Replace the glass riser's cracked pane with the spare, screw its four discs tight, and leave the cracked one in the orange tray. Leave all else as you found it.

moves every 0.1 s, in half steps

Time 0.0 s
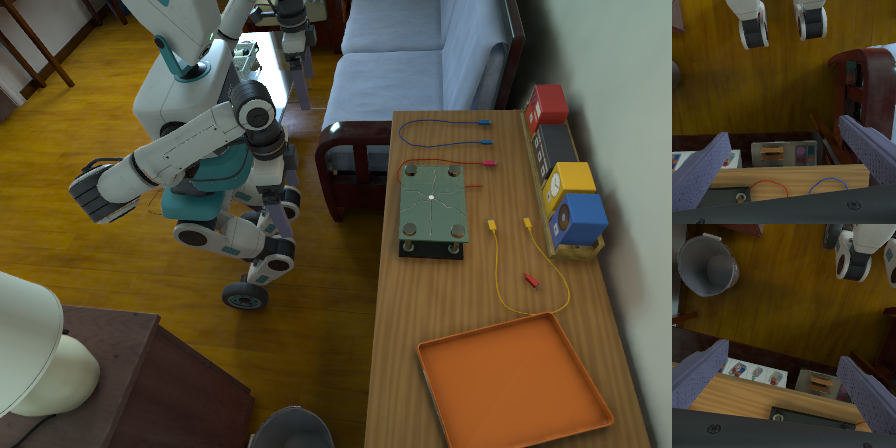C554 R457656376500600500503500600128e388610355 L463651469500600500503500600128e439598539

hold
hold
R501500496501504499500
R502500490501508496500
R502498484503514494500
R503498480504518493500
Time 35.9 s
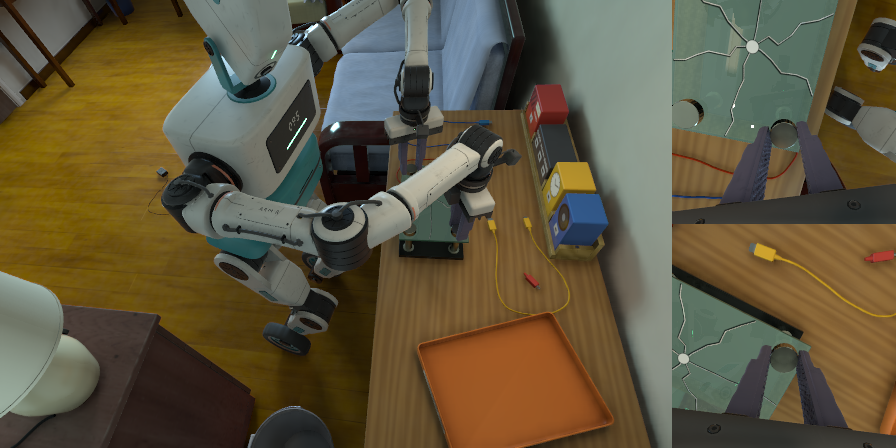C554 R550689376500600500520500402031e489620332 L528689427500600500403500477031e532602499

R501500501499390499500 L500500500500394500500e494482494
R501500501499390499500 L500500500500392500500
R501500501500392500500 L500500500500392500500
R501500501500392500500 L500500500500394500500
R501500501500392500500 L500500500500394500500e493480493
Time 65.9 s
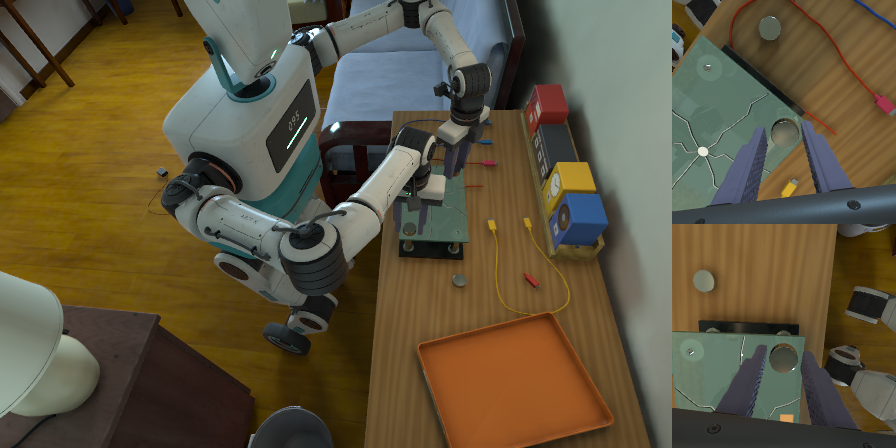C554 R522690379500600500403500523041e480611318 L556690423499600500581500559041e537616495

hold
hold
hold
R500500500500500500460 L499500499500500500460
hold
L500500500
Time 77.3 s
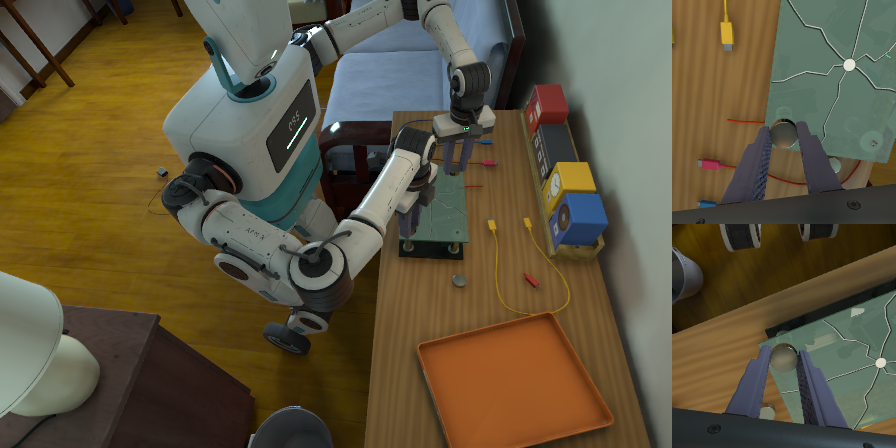C554 R522689379500600500561500579031e480623316 L556689423500600500401500483031e536610494

R499502501500414500500 L500500497499392499500
R499502501499414501500 L500500497499394499500
R499502501499416501500 L500500497499394499500
R499502499499416501500 L500500497499394499500e497486494
R499502499500416500500 L501500499499394499500
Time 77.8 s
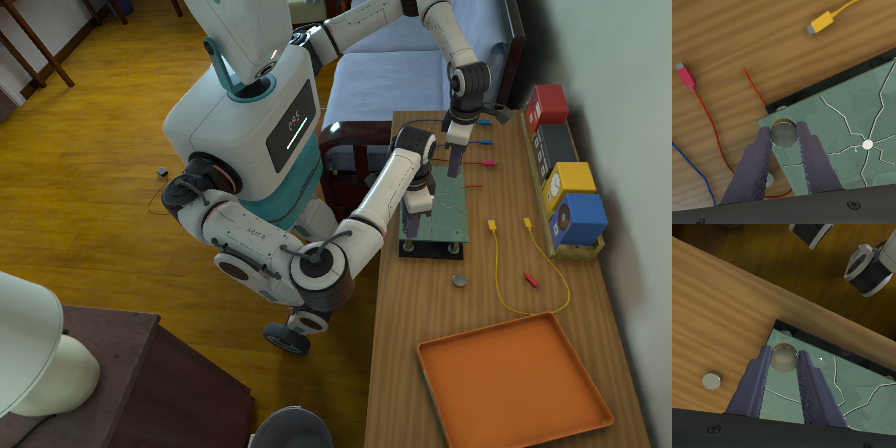C554 R522689380500600500478500598031e481624317 L556689423500600500469500405031e535607494

R499502499500416500500 L501500499500394500500
R500500500500434500500 L501500499500392500500e496484493
R500496500499468501500 L501500499500394500500
R500494500 L501500499501394499500
R500494500500500500500 L501500499500394500500
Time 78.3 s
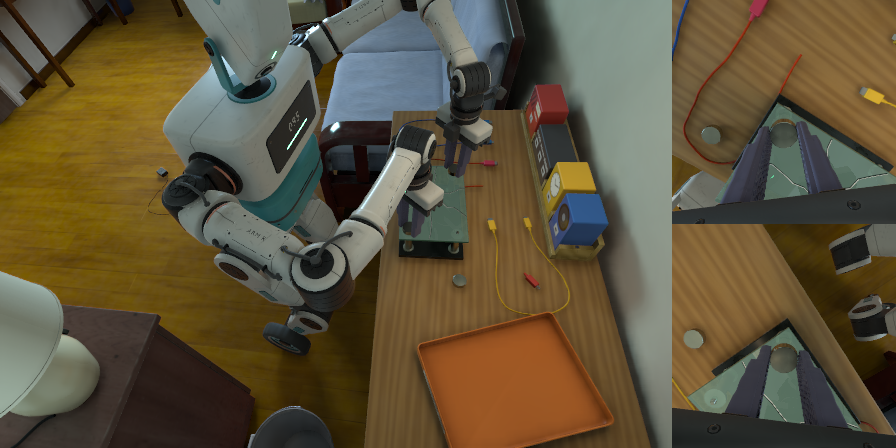C554 R522689380500600499437500578031e481624317 L556689423500600500563500423031e534603492

L500500500500396500500
L500500500500396500500e494480494
R500500500 L500498500500418500500
L500494500500460500500
L500492500
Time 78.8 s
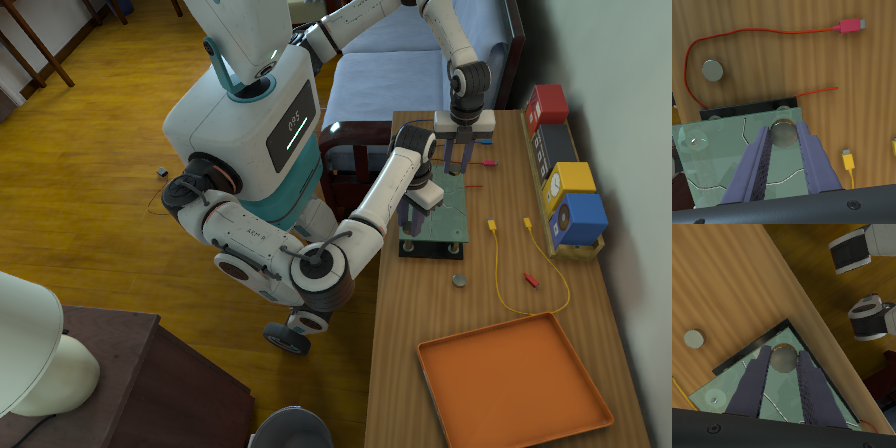C554 R522689379500600500437500578031e481624317 L556689423500600500599500488031e533599491

hold
hold
hold
R500486500500502500500 L500488500
R500474497501506499500 L500474503500504500500
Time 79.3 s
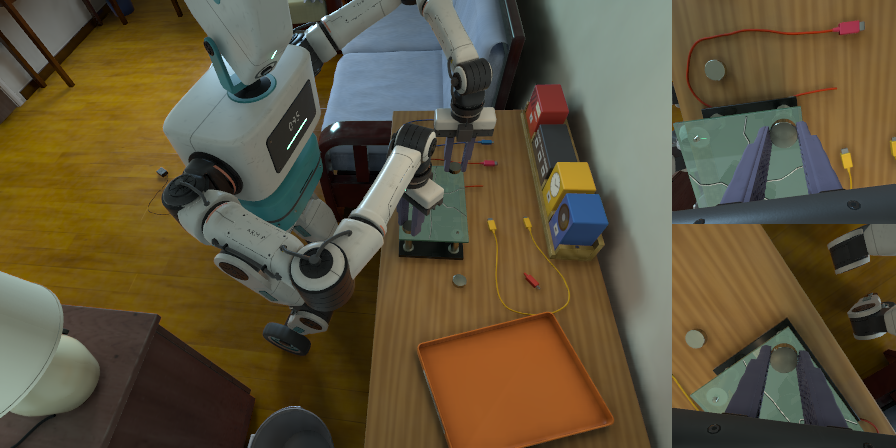C554 R522687379500600500438500579031e481623317 L556686423500600500599500488031e533599491

R505470482501520499500 L498470518500520500500
R512476461500538500500 L495478538500536500500
R520486434499556501500 L495490566500552500500
R525498414500566500500 L493502585500564500500
R524520418500570500500 L492524578500568500500
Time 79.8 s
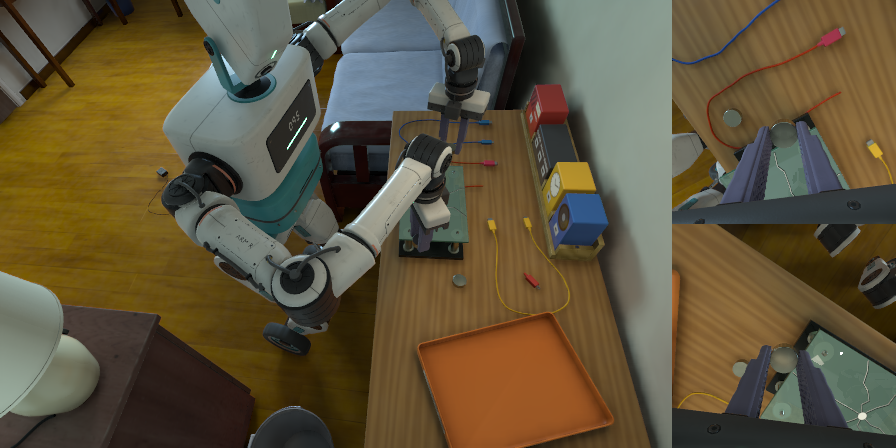C554 R526683366500600500473500596031e475621310 L555683436500600499588500452031e528601506

R518542435500572500500e481514477 L492548558503570500500
R512570463497572500500e490524487 L497576531503572500500
R506590483499572499500e499538496 L500590511500570500500
R501594496500566500500e499542499 L500590503500562500500e509526497
R500582500501556499500 L500578500500552500500e513548496
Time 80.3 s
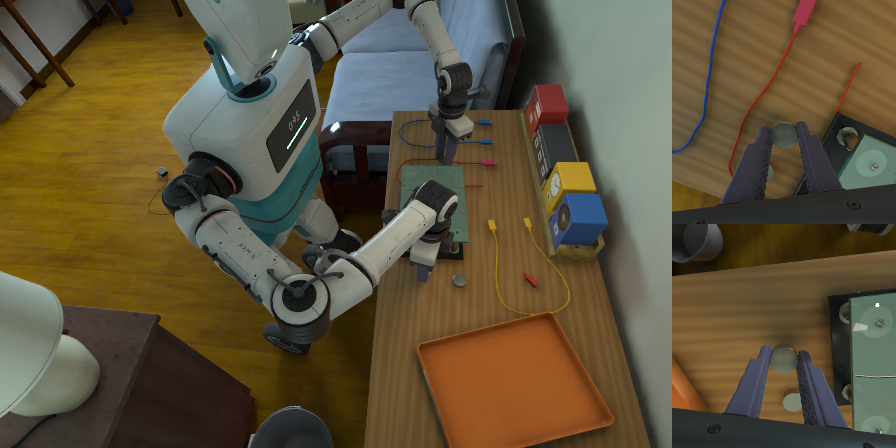C554 R528704357500600500543500590031e472629307 L554705444500600500537500407031e529610511

R500558503500538497500 L500552497499536499500e510546502
R500538503500522500500 L500536500499520499500
R500524500500510500500 L501522499
R499518499 L500516500
R499510499 L500508500500500500500
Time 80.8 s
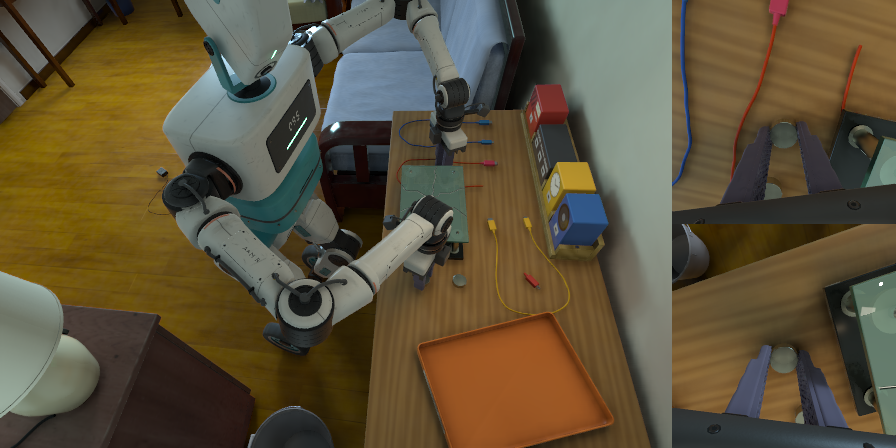C554 R528713357500600500557500582031e473634307 L554713444500600500524500403031e531617510

hold
hold
R500502500500500500513 L500502500500500500514
hold
hold
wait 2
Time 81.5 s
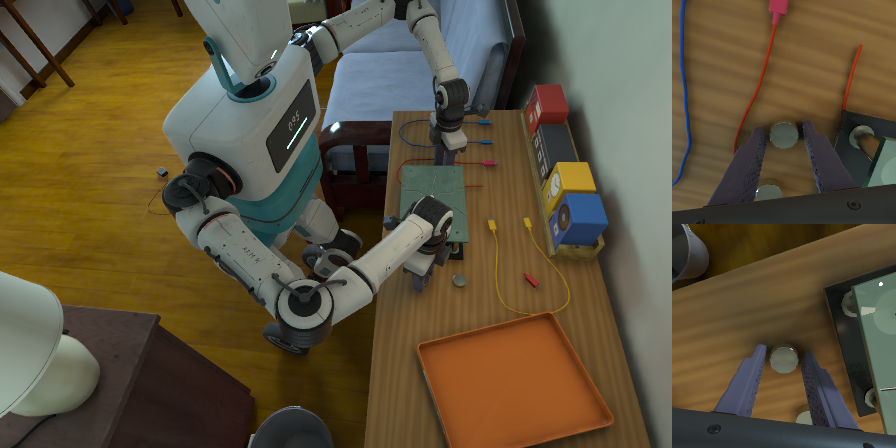C554 R528713357500600500557500583042e472635307 L553713444500600500524500403045e531617510

hold
R501488501 L500490500
R501468501 L500472500
R499458501503504503500 L500454500
R493462501507514510500 L500442500
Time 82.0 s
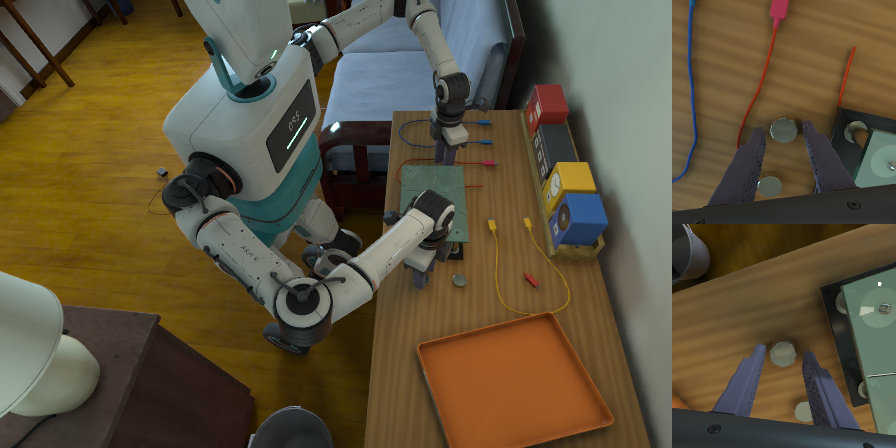C554 R528708357500600501557500582044e472632307 L554707444500600499524499403045e530615511

R493470501512522516500 L501430501
R491478503517526517500 L504416504
R489484503518526519500 L514410514e484468510
R489486503517528520500 L526414524
R490484504517528520500 L535424533
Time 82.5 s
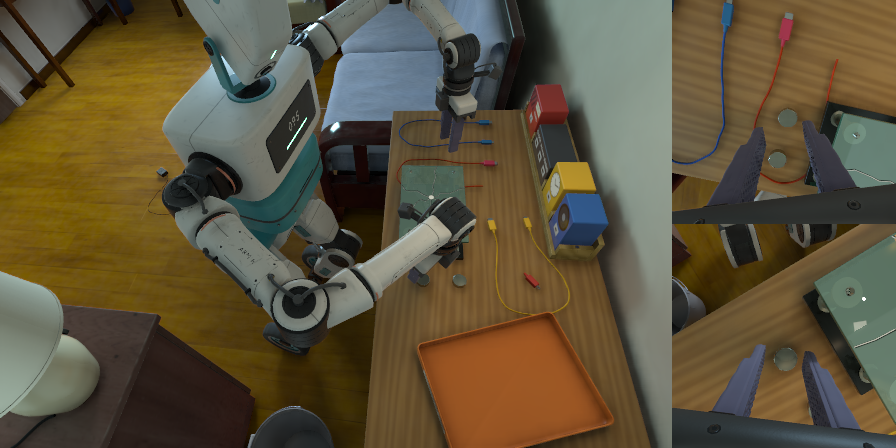C554 R526702357487598515573500568044e472633307 L556688446501600499524499403045e525608515

R491486503517528520500 L536434535
R491486503517528520500 L531446529
R491486503517528520500 L521464522
R491486503517526520500 L511480512
R491486503517526520500 L504492504
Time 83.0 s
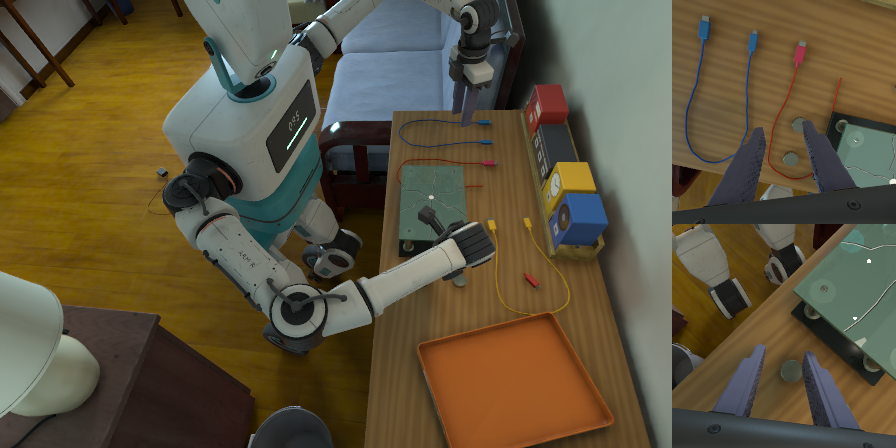C554 R523697358474589537589507545044e471635306 L564673454500600499524499403045e523606518

R491488503515526521500
R493488504515526521500
R493488504517526523500
R493488501517526523500
R494490500515526521500
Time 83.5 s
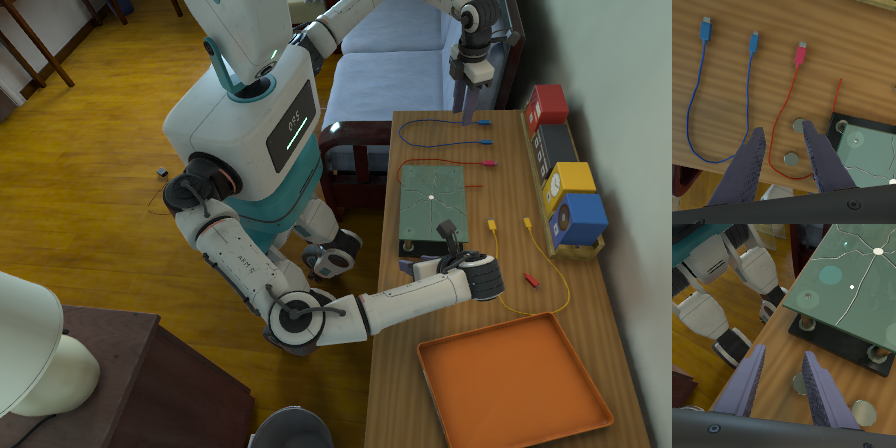C554 R521694359469576557595521524044e469639305 L564672454500600500524500403045e523606518

R494490503515526521500
R494490503517526523500
R496492501517526523500
R496492501517526523500
R496492501515526521500
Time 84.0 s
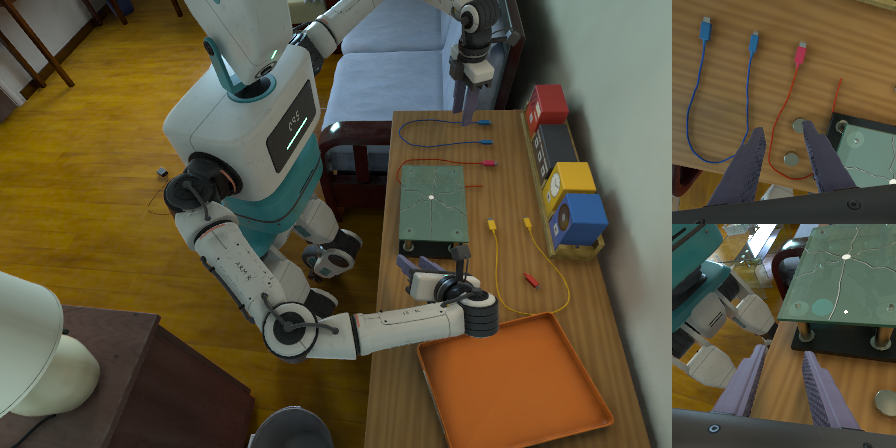C554 R520691360471559575592539505044e465644303 L564673454500600500524500403045e523606518

R497492503514526523500
R497492503515526524500
R499492501517526523500
R499494501515526521500e473508484
R500494503515526521500
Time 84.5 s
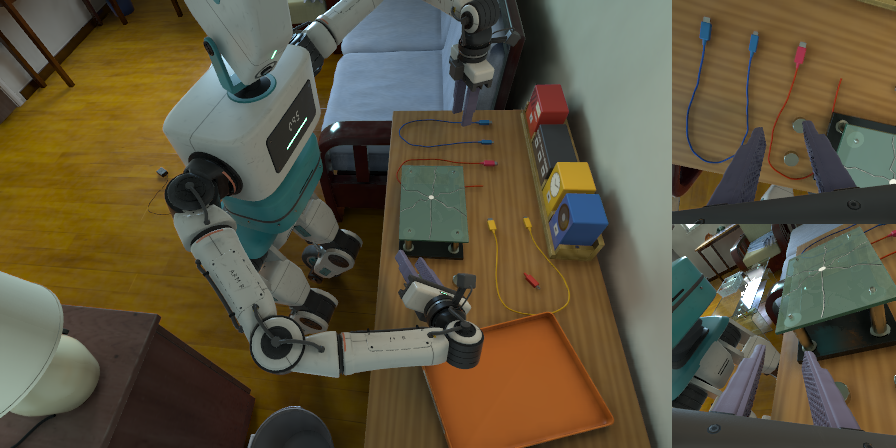C554 R519689360480542588580559490044e459648299 L564673454500600500524500403045e523606518

R501494501515526521500
R501494501517526523500
R501496501515526524500
R503498500514526523500
R503498500515526521500
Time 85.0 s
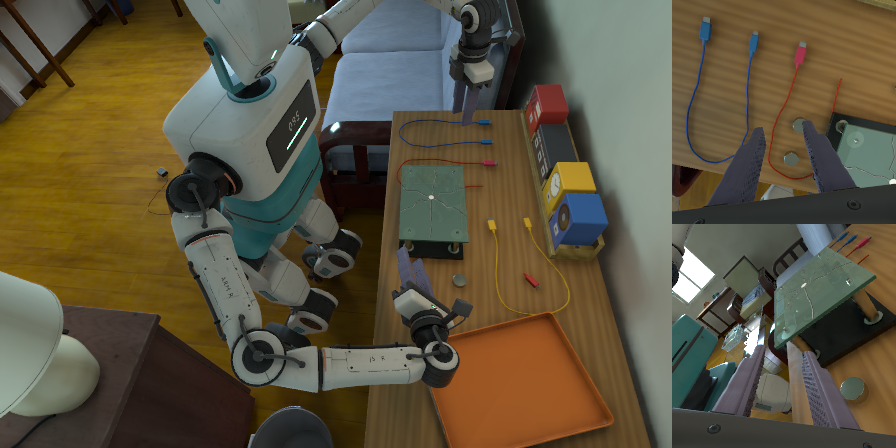C554 R520688360496526596562576482044e450652295 L564673454500600500524500403045e523606518

R503498503515528521500
R506500503515528521500
R507500504517526520500
R508502506517526520500
R508502506515528521500
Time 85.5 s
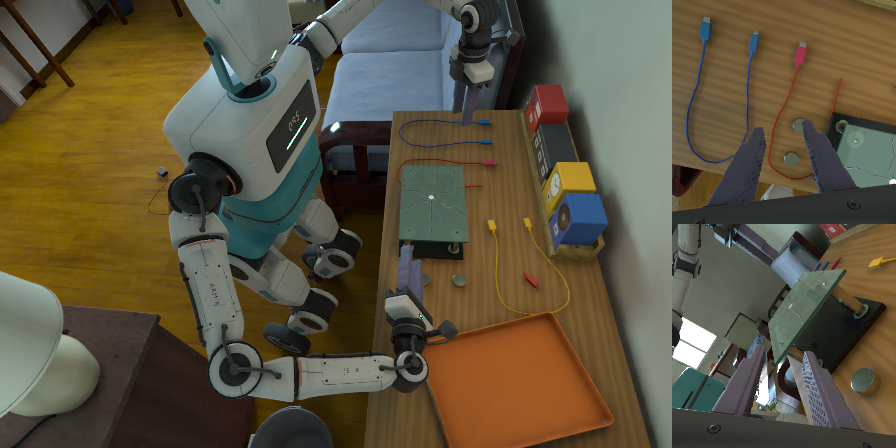C554 R521688362517513598540590481044e439655292 L564673454500600500524500403045e523606518

R508504506515528521500
R508506506517528520500
R511506506517528520500
R513506507517528520500
R513508507517528517500
